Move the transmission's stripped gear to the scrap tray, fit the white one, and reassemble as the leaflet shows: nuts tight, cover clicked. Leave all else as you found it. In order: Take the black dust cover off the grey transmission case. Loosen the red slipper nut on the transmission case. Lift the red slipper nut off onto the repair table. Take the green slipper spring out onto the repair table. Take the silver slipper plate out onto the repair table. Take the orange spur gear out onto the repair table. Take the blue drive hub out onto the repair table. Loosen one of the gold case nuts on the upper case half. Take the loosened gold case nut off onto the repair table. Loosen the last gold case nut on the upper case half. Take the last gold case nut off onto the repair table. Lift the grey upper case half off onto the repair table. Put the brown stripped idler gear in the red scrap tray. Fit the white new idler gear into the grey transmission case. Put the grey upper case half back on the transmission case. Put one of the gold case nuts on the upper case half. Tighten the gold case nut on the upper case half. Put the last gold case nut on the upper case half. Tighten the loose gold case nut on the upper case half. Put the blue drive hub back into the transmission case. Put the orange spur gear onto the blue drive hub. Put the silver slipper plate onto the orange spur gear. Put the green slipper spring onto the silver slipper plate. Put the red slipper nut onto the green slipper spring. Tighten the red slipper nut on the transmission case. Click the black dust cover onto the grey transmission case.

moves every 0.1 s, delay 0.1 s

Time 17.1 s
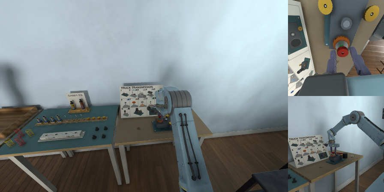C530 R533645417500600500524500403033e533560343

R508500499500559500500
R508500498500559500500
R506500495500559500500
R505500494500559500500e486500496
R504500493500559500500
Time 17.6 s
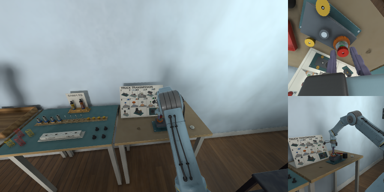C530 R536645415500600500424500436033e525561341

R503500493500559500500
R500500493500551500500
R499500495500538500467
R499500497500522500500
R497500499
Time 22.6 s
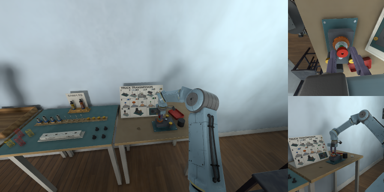C530 R534645409500600500490500599033e556557340

R493500503500554500500
R494500503500554500500
R494500504500555499500
R495500506500556499500
R496500507500558500500
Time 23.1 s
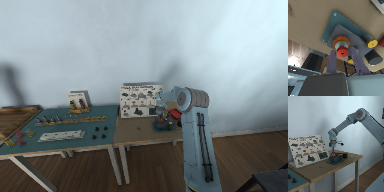C530 R530645410501600500580499561033e546556340

R498501508500559500500
R499500508500558500500
R501500508500559500500
R503500507500559500500
R504500506500559500500
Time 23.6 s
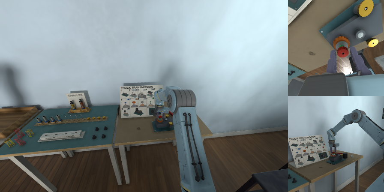C530 R530645415500600500589500455033e536559342

R506500505500559500500e490505503
R507500504500559500500
R508501503500559500500
R507500501500559501500
R508500499500559500500
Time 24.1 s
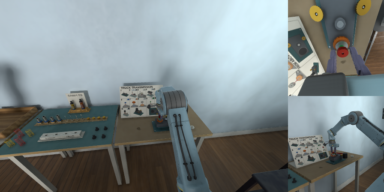C530 R533645417500600500499500400033e529561342

R508500497500559500500
R506500495500559500500
R506500494500559500500
R504500493500559500500
R502500492500558500500
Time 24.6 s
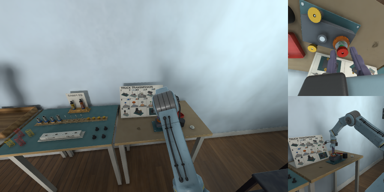C530 R537645415500600500410499457033e519562341

R501500493500548500500
R499500496500537500467
R498500498500521500500
R497500500500506500500
R498500501500490500500
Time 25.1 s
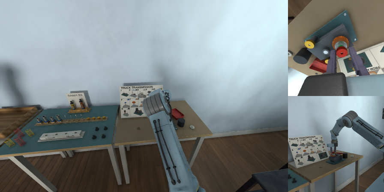C530 R537645412499600500403499523024e513564340

R500500502500477500500
R500500504500462500500
R499500505500449500500
R498500505501443500500
R497500505501443500500
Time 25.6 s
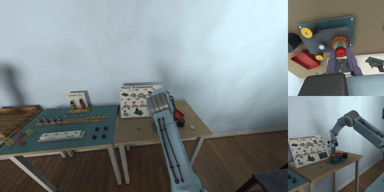C530 R536645414500600500408500460023e520562341

R496500504500443500500
R495500503500442500500
R495500502500443500500
R494500501500443500500
R494500500500442500500
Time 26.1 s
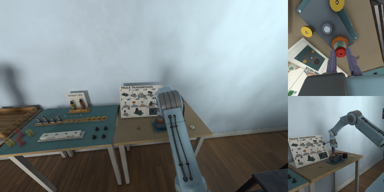C530 R534645416500600500492500400023e529560342

R494500498500443500500
R495500497500443500500e518496499
R496500496500443500500
R497500496500443500500
R498500495500443500500
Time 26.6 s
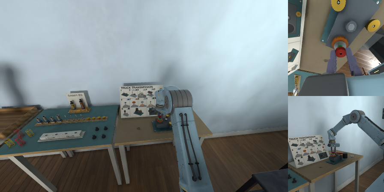C530 R531645414500600500584500446023e538558341

R499500495500443500500
R500500495500443500500
R501500495500442500500
R502500495500442500500
R503500496500443500500
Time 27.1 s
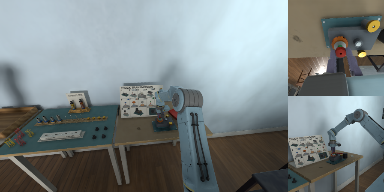C530 R531645412500600500587500549023e547557340

R504500497500445500500
R504500498500445500500
R505500499500445500500
R505500500500446500500
R505500501500447500500
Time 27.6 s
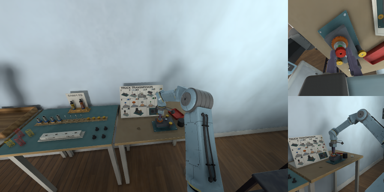C530 R534644410501600500492500600023e556558340

R504500502500447500500e519508502
R504500503500448500500
R503500503500448500500
R503500504500449500500
R502500504499451500500e518514506
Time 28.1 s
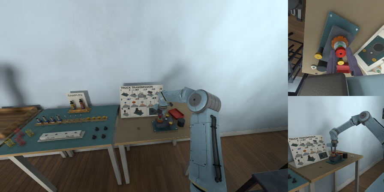C530 R536644411500600501418500558023e564562341

R501500504499457500500e517514506
R500500503500465501500e511510504
R500501502500477501500e511510504
R499502501499486500500e521520506
R500500500499492500500e526526507
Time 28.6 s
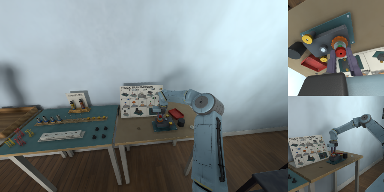C530 R536645413500600500400500497023e573570344

R500498500500497500500e519519504
R500497500e509509501
hold
hold
hold
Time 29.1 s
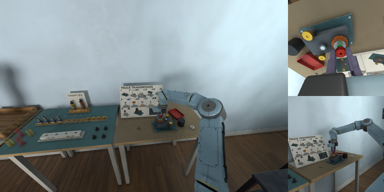C530 R536644413500600500400500492023e578574345

R499495499500499500500e511513503
R499488499500501500500e519525505
R495484495500506501500e514516502
R488486490500512500500e502499499
R477496483500520500500e497494499
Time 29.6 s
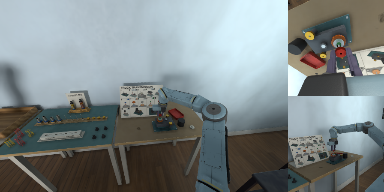C530 R534638411500600500400500501023e583580346

R470507477500527500500e496499501
R467515474500530500500e496504504
R466521473500531500500e495508506
R465525474499532501500e493511509
R466527475500531501500e490514511
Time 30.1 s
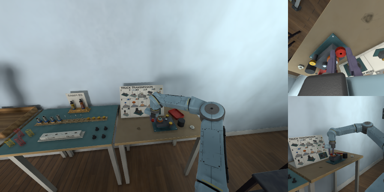C530 R517647397500600500415500553023e580582349

R465529475500531500500e488516512
R467533475500530500500e486520514
R469534478500527500500e485521514
R477531483500521500500e487520512
R486525490500513500500
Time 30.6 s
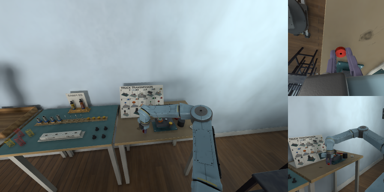C530 R500664385500600500451500587023e573592356

R494517495500506500500
R498511498
R499506500
R500504501
hold
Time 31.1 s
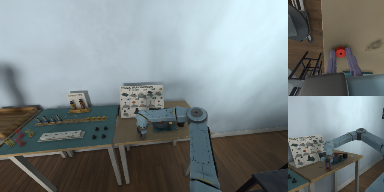C530 R498669384500600501456500590023e571596357

hold
R500502500500500500510
R500502500500500500508
hold
hold
R501496499500500500506
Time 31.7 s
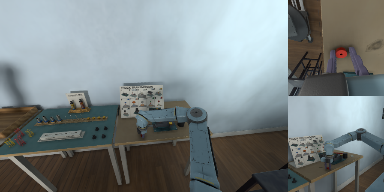C530 R498670384500600501456500590031e571596357

R502490497
R503480497500502500500
R505470501500504500500e506485493
R510461507500510500487
R519457515500520500500
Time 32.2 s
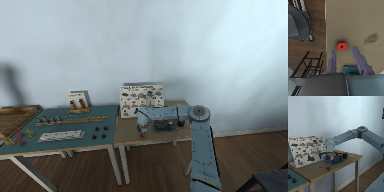C530 R500659384500600501461500592037e574588354

R526457522500529500500
R532460527500534501500e512480486
R535464530499537500500e511487489
R538469532499540500500e508490491
R538478533500540500500e506493494
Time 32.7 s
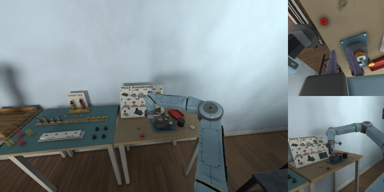C530 R516638397500600500519500598024e580578347

R537489531500537500500e504499498
R530505525500529500500e505507502
R520521517500519500500e506515505
R511529509500510499500e506518506
R504530503500504499500e505518506
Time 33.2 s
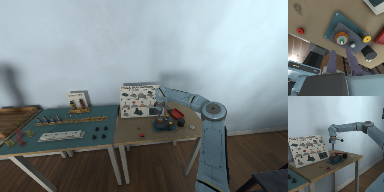C530 R532639410500600500567500574024e583583348

R500525501
R500516501
R501508501500500500476
R502503501
R501501502
